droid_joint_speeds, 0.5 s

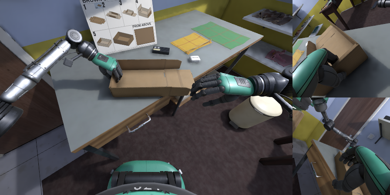R joints 76 94 -83 122 163 -53 -98, 368 -189 904, 5 59 -81, 8 80 59, 55, tips 15 12 124, 21 81 125, 4 82 125, -13 82 121, -27 85 109. L joints 66 40 -49 77 99 -85 -73, 549 164 816, 0 -7 -100, 15 99 -7, 3, tips 16 -41 123, 20 -60 125, 5 -58 123, -12 -55 121, -28 -57 109. Torso joints 182. Base. Head 0 44. Camera 167 0 1217, 56 0 -83, 0 -100 0

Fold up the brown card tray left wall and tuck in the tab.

[-0.04, -0.07, 0.01, 0.16, -0.07, 0.28, 0.09, 0.43, 0.000, 0.000, 0.000, 0.000, 0.000, 0.000, 0.000, 0.000, 0.000, 0.000, 0.000, 0.000, 0.000, 0.000, 0.000, 0.13, -0.09, 0.00, -0.36, 0.00, -0.17, -0.27, 1.00, 0.000, 0.000, 0.000, 0.000, 0.000, 0.000, 0.000, 0.000, 0.000, 0.000, 0.000, 0.000, 0.000, 0.000, 0.000, 0.000, 0.000, 0.000, 0.000, 0.00, 0.00]
